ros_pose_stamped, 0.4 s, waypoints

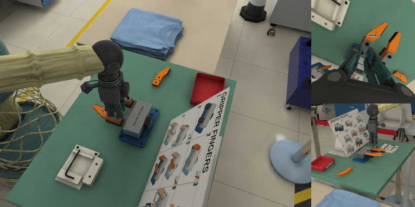R 779 -22 118, 0 0 -100, -26 97 0, 16. Camera 1060 -401 787, -21 55 -81, 92 38 2
pose: {position: {x: 0.7789, y: -0.0218, z: 0.1183}, orientation: {x: 0.130, y: -0.992, z: 0.002, w: 0.000}}
gripper: {position: 0.0164}

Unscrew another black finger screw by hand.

pose: {position: {x: 0.7450, y: -0.0162, z: 0.1184}, orientation: {x: -0.291, y: -0.957, z: 0.002, w: -0.001}}
